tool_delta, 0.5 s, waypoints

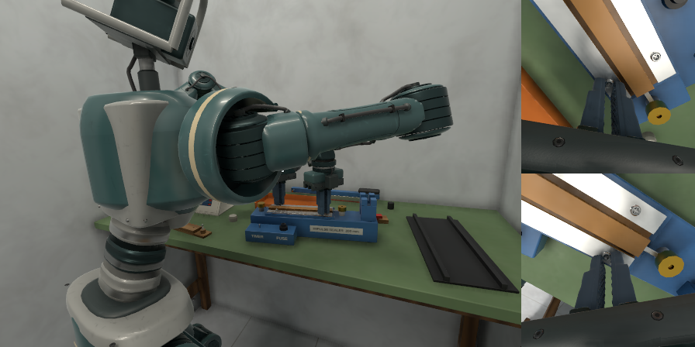R 172 298 748, 0 100 0, 89 0 45, 9. L 46 297 848, 0 100 0, -89 0 -45, 9. Base. Camera 391, -1 23 97, 100 6 0

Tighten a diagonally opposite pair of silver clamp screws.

R504494500500500636497 L504494500501501636496 B500500500
